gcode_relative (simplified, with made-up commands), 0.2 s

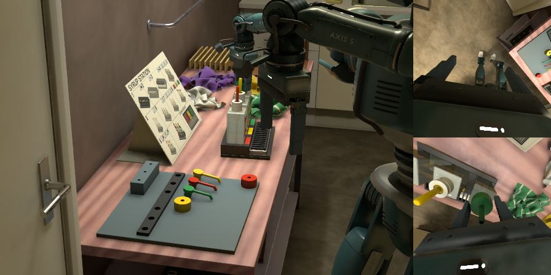R 94 -811 176, 0 0 -100, 15 -99 0, 53. L 436 202 438, 0 0 -100, 0 -100 0, 110. Base. Camera 909 1178 884, -30 -87 -39, -95 33 0

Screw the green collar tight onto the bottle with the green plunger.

T1 G91 G1 X0.5 Y-0.2 Z0.0 A0.1 B0.5 C0.3 S42.2
